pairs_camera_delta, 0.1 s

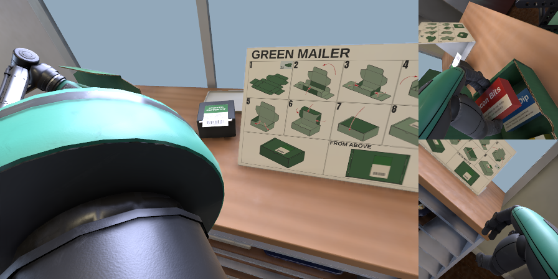R 450 278 98, 16 47 87, 8 -88 47, 31, tips 15 24 125, 24 70 125, 6 70 125, -10 40 66, -21 39 60. L -332 -53 600, 27 54 80, -89 -18 42, 46, tips 16 -15 124, 24 -76 125, 7 -76 125, -10 -43 56, -22 -42 51. Base. Head 62 38. Camera 422, -12 -74 -66

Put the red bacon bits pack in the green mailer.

R: position x=+0 y=+0 z=+0 grip=+1 thumb thumb_x=+0 thumb_y=+0 thumb_z=+0 index index_x=+0 index_y=+1 index_z=+0 ring ring_x=+0 ring_y=+0 ring_z=+0 little little_x=+0 little_y=+0 little_z=+0 | L: position x=+0 y=+30 z=+32 rotation rx=+1.0 ry=-1.0 rz=+1.7 grip=-15 thumb thumb_x=+1 thumb_y=-15 thumb_z=-2 index index_x=-1 index_y=+7 index_z=-1 middle middle_x=+0 middle_y=+7 middle_z=-2 ring ring_x=+0 ring_y=+1 ring_z=+0 little little_x=+0 little_y=+0 little_z=+0 | base forward=+0 left=+0 turn_left=+0.0 | head pan=-0.1 tilt=+0.0
